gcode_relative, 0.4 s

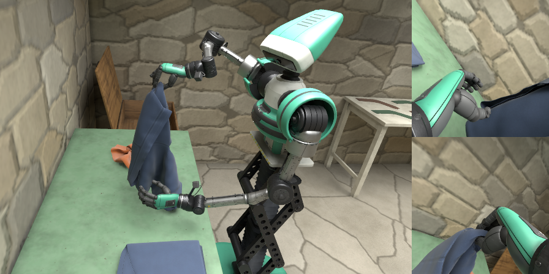R 514 -66 1341, 55 -14 -82, 80 -20 57, 0, tips 15 34 123, 22 49 125, 4 44 124, -12 47 122, -28 85 110. L 535 57 960, 64 -76 12, -77 -64 -1, 52, tips 15 -13 124, 21 -80 125, 4 -80 125, -12 -81 122, -27 -83 109. Base. Camera 566 1079 1750, -21 -86 -47, -98 18 11

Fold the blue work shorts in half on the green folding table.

T2 G91 G1 X21.0 Y-23.0 Z0.4 A0.0 B0.0 C0.0 S52.4
